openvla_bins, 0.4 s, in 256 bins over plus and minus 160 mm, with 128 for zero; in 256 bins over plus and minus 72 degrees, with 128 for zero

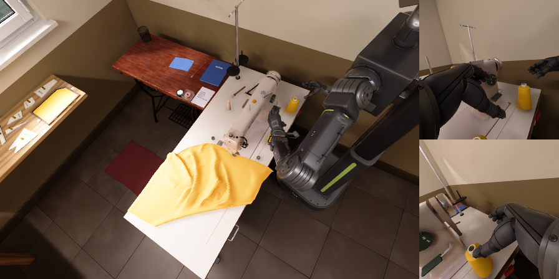R 525 -270 1241, -77 22 60, 8 -90 43, 76, tips 13 -5 104, 18 84 105, 3 84 105, -10 84 102, -24 84 88. L 364 -113 1149, 50 -25 83, 44 90 0, 76, tips 13 5 105, 18 -84 105, 3 -84 105, -11 -84 102, -24 -84 88. Base. Camera 1945, -12 -46 -88

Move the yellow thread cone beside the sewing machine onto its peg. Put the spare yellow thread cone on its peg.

135 146 138 126 128 123 239 128 128 128 128 128 128 128 128 128 128 128 128 128 128 128 102 188 135 113 142 86 239 128 128 128 128 128 128 128 128 128 128 128 128 128 128 128 128 128 128
